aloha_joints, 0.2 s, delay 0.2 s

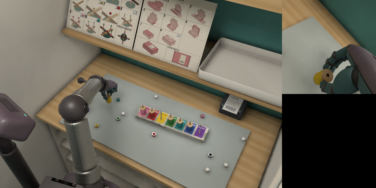R joints -27 22 -12 98 -16 26 31, 587 147 91, 0 0 -100, 100 -2 0, 23, tips 15 27 124, 24 64 125, 7 65 125, -10 40 60, -21 39 54. Torso joints 589. Base. Camera -416 -421 1277, 65 24 -72, 31 -95 -4
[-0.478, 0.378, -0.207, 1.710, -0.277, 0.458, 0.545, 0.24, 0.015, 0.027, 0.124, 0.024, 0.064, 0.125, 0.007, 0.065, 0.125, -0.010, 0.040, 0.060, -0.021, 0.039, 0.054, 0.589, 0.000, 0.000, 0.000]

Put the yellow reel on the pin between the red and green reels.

[-0.189, 0.231, -0.136, 1.744, -0.086, 0.531, 0.197, 0.09, 0.016, 0.040, 0.121, 0.023, 0.058, 0.123, 0.006, 0.059, 0.123, -0.010, 0.040, 0.058, -0.021, 0.041, 0.052, 0.589, 0.000, 0.000, 0.000]
